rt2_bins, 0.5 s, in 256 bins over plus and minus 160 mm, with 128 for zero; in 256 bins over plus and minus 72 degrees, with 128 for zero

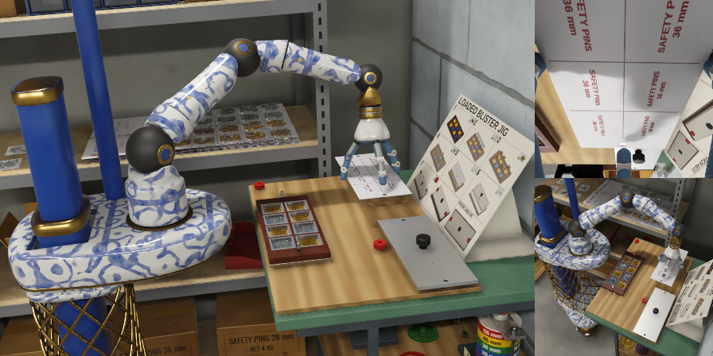R 614 94 100, 0 -24 -97, 86 -49 12, 142, tips 0 -83 146, 72 43 145, -68 40 147. Base. Camera 195 -1430 766, 8 92 -39, 99 -12 -6

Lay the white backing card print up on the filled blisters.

0 62 89 128 128 128 128 16 128 128 128 128 128 128 128 128 128 128 128 128
